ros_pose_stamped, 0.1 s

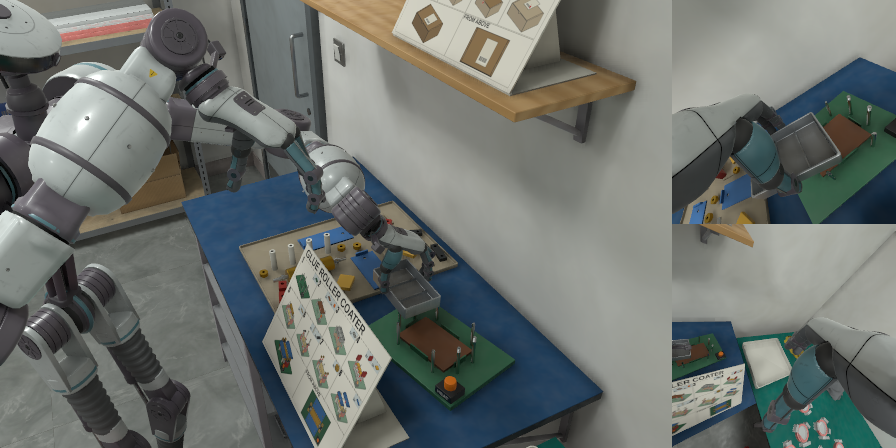R 637 -105 646, 0 0 -100, 100 0 0, 119, tips 21 -14 152, 30 130 154, 6 130 155. L 727 299 173, -1 -1 -100, -68 -73 2, 95, tips 21 -2 153, 30 -117 156, 6 -117 155. Base. Camera 1058 -808 1118, -34 76 -56, 92 38 -6
right_pose: {position: {x: 0.6373, y: -0.1055, z: 0.6456}, orientation: {x: -0.707, y: -0.707, z: 0.000, w: 0.002}}
right_gripper: {position: 0.1190}
right_thumb: {thumb_x: 0.0213, thumb_y: -0.0136, thumb_z: 0.1519}
right_index: {index_x: 0.0300, index_y: 0.1296, index_z: 0.1536}
right_middle: {middle_x: 0.0057, middle_y: 0.1303, middle_z: 0.1545}
left_pose: {position: {x: 0.7275, y: 0.2994, z: 0.1725}, orientation: {x: 0.931, y: -0.365, z: -0.002, w: 0.007}}
left_gripper: {position: 0.0948}
left_thumb: {thumb_x: 0.0213, thumb_y: -0.0018, thumb_z: 0.1535}
left_index: {index_x: 0.0299, index_y: -0.1168, index_z: 0.1556}
left_middle: {middle_x: 0.0061, middle_y: -0.1172, middle_z: 0.1545}
base: {forward: 0.0000, left: 0.0000, turn_left: 0.000}

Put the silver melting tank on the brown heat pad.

right_pose: {position: {x: 0.6368, y: -0.1058, z: 0.6455}, orientation: {x: -0.707, y: -0.707, z: -0.001, w: 0.003}}
left_pose: {position: {x: 0.7779, y: 0.2771, z: 0.1725}, orientation: {x: 0.953, y: -0.304, z: -0.002, w: 0.001}}
left_gripper: {position: 0.0801}
left_thumb: {thumb_x: 0.0218, thumb_y: -0.0188, thumb_z: 0.1539}
left_index: {index_x: 0.0296, index_y: -0.1073, index_z: 0.1566}
left_middle: {middle_x: 0.0065, middle_y: -0.1100, middle_z: 0.1544}
base: {forward: 0.0001, left: 0.0000, turn_left: 0.000}
